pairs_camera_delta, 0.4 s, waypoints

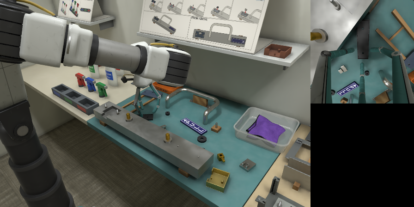R -44 37 1158, 7 85 52, 53 -47 70, 59, tips 0 -36 199, 32 18 199, -31 18 199. Base. Camera 672, -8 -85 -52

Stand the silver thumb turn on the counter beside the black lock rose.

position x=+15 y=+4 z=+4 rotation rx=+0.0 ry=+0.1 rz=+0.0 grip=+1 thumb thumb_x=+0 thumb_y=+0 thumb_z=+0 index index_x=+0 index_y=+0 index_z=+0 middle middle_x=+0 middle_y=+0 middle_z=+0 | base forward=+0 left=+0 turn_left=+0.0
